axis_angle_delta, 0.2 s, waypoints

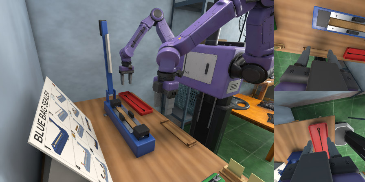R 385 -368 914, 0 0 -100, -100 -4 0, 50. L 447 114 961, 0 0 -100, 0 -100 0, 60. Base. Camera 788 493 1231, -46 -81 -37, -87 49 3

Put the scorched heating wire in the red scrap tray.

right position: 0.0 0.0 2.3; rotation: -0.36 0.93 0.04 0.3
left position: 0.1 0.1 0.0
